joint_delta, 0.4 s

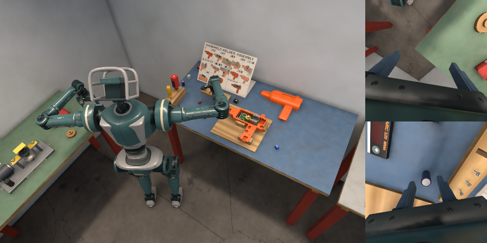R joints 54 84 -65 96 -95 80 -84, 389 -498 57, 0 0 -100, 100 9 0, 47. L joints 132 97 -124 130 -89 98 -146, 299 386 154, 1 0 -100, 1 100 0, 110. Torso joints 425. Base. Camera -830 -514 1471, 59 14 -80, 7 -99 -12

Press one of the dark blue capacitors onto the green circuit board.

R486493491493493477500500
